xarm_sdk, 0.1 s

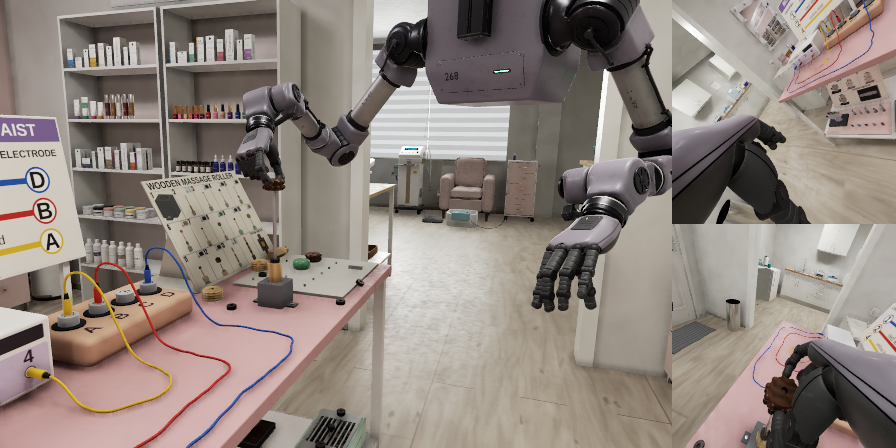R 421 -275 1030, -18 30 -94, 88 48 -1, 28, tips 15 18 109, 23 75 110, 5 45 63, -12 43 56, -28 40 51. L 292 316 897, 20 14 -97, -97 19 -17, 96, tips 15 12 123, 26 -105 124, 5 -106 125, -16 -106 122, -40 -102 103. Base. Camera 1018 603 1141, -65 -74 -18, -75 66 1
right.set_servo_cartesian([421.3, -275.2, 1030.2, -179.3, -20.7, 118.7])
right.set_gripper_position(244)
right.move_thumb(14.8, 17.6, 108.7)
right.move_index(23.5, 75.1, 109.6)
right.move_middle(5.0, 45.2, 62.7)
right.move_ring(-11.7, 42.5, 55.7)
right.move_little(-27.7, 40.0, 50.7)
left.set_servo_cartesian([292.3, 315.8, 897.0, -169.8, 10.3, -99.6])
left.set_gripper_position(850)
left.move_thumb(15.0, 12.0, 123.1)
left.move_index(25.9, -105.4, 124.4)
left.move_middle(5.0, -106.2, 125.3)
left.move_ring(-16.1, -106.3, 121.7)
left.move_little(-39.7, -102.0, 103.2)
base.move(0.0, 0.0, 0.0)

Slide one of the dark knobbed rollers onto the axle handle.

right.set_servo_cartesian([421.1, -275.1, 991.9, -179.2, -20.7, 118.6])
right.set_gripper_position(111)
right.move_thumb(16.3, 26.4, 107.0)
right.move_index(23.5, 66.3, 107.3)
right.move_middle(5.0, 44.8, 63.0)
right.move_ring(-11.6, 42.1, 56.0)
right.move_little(-27.4, 39.6, 51.0)
left.set_servo_cartesian([292.2, 315.8, 896.9, -169.8, 10.2, -99.6])
base.move(-0.1, 0.0, 0.0)
